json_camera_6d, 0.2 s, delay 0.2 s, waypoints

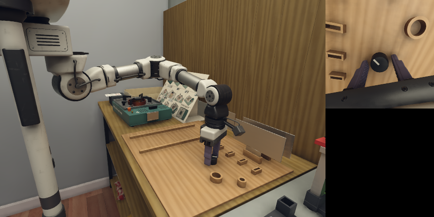R 171 172 616, -1 96 28, -65 21 -73, 51. Base. Camera 1217, 1 -96 -29
{"arm": {"position": [0.171, 0.172, 0.616], "rotation": [0.763, 0.193, -0.617, -0.646, 0.210, -0.734], "gripper": 0.051}, "base": [0.000, 0.000, 0.000]}

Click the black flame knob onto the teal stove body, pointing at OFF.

{"arm": {"position": [0.171, 0.171, 0.616], "rotation": [0.764, 0.189, -0.616, -0.645, 0.220, -0.732], "gripper": 0.000}, "base": [0.000, 0.000, 0.000]}
